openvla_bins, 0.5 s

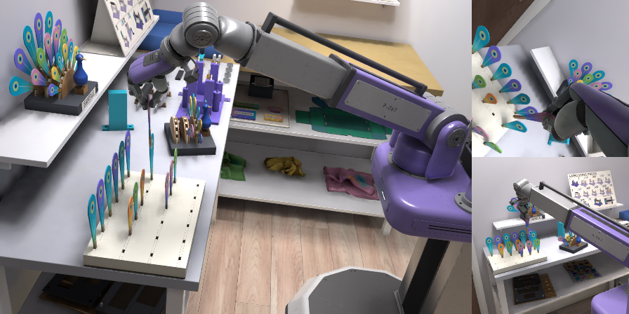R -191 -119 1095, -7 61 79, -100 -2 -7, 0, tips 15 41 121, 24 53 121, 7 53 122, -8 29 64, -17 31 56. Base. Camera 698, 11 -85 -51

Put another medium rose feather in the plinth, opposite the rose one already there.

116 83 200 85 117 117 1 128 128 128 128 128 128 128 128 128 128 128 128 128 128 128 128 128 128
